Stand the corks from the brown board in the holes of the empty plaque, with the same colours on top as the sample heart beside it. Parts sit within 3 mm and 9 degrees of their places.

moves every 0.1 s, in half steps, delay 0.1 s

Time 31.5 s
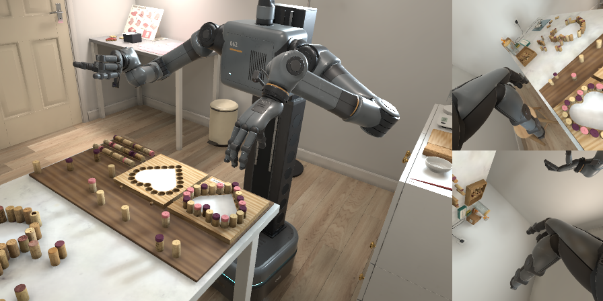C528 R401576494426500433566482427071t517487622i529605624m506543575r487540567e439607626 L519599434500600500568500573096t517513622i529394623m506393625r482393621e615588477

R430626571510528386500e545540521
R429618599511534388500e537522536
R434606623511538392500e530506549
R451588631510538398500e524496551
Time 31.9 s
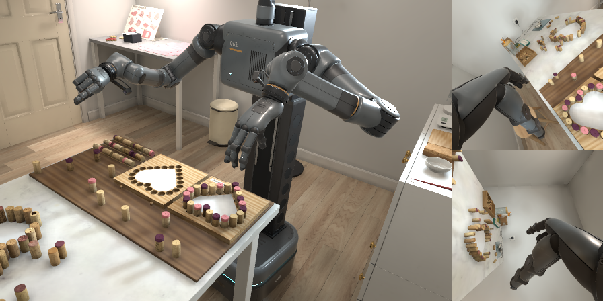C528 R386604513441565452514450414070t517487622i529605624m506543575r487540567e447612633 L520599434500600500568500573096t517513622i529394623m506393625r482393621e615588477

R473570626509536404500e522492550
R494552616506532413500
R507538606505528421500
R518524597505526427500
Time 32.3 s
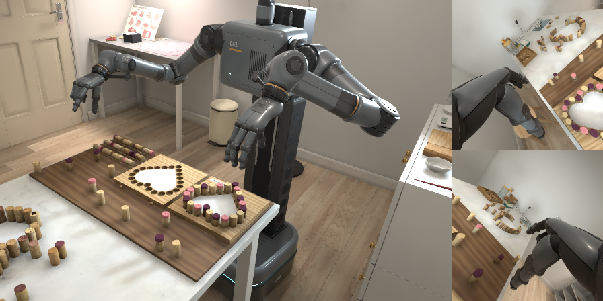C528 R384620540489593465460464416070t517487622i529605624m506543575r487540567e452610644 L519599434500600500568500573096t517513622i529394623m506393625r482393621e615588477

R522512586504522435500
R525502576503518443500e514482535
R526496565504514451500e512480533
R521492560505512459500e509480527
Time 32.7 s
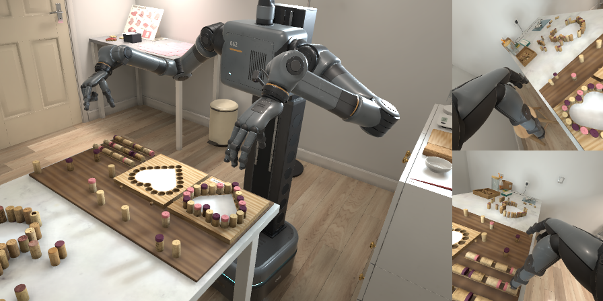C528 R391622558528590466436491424070t517487622i529605624m506543575r487540567e456607652 L519599434500600500568500573096t517513622i529394623m506393625r482393621e615588477

R515488555506510469500e507482523
R510486549507506477500e504482520
R507488537506504483500e502484516
R503490526505502489500
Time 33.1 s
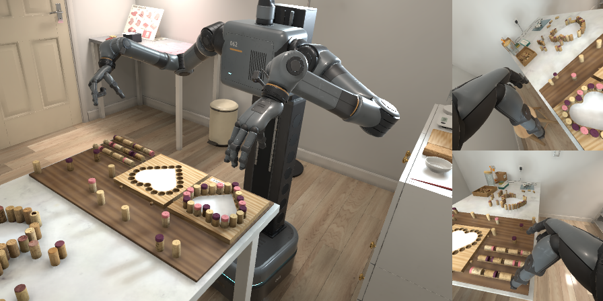C528 R395619570544583467431509429070t517487622i529605624m506543575r487540567e458603656 L520599434500600500568500573096t517513622i529394623m506393625r482393621e615588477

R502494516
hold
R500500500500500500500
hold
